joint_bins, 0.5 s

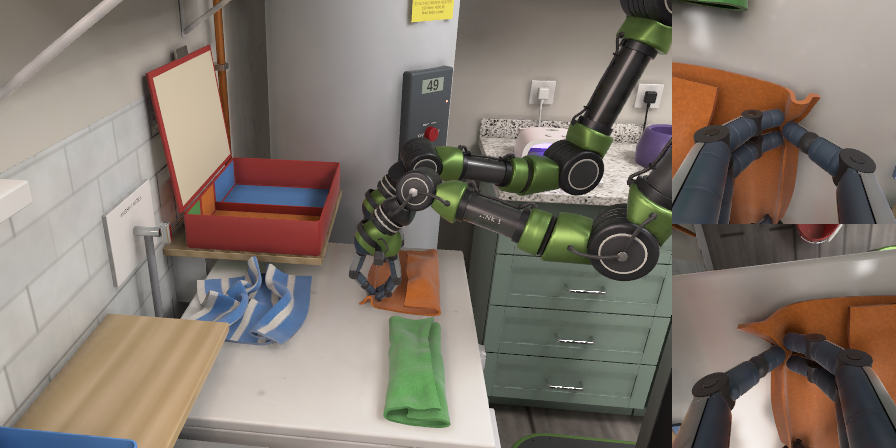R joints -17 14 88 -13 -63 -161, 602 -82 16, 1 0 -100, -100 0 -1, 0, tips 0 -7 142, 12 8 145, -12 9 144. L joints -17 14 88 -12 -63 -161, 603 79 16, 1 0 -100, 100 0 1, 0, tips 0 7 142, 12 -8 144, -12 -7 144. Torso joints 671. Base. Camera 557 1081 628, 11 -90 -42, -99 -13 1

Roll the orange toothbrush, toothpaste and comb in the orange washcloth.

128 127 135 129 122 126 0 128 128 128 128 128 128 128 127 128 128 127 135 129 121 126 0 128 126 128 128 130 128 128 130 128 128 128 128 128
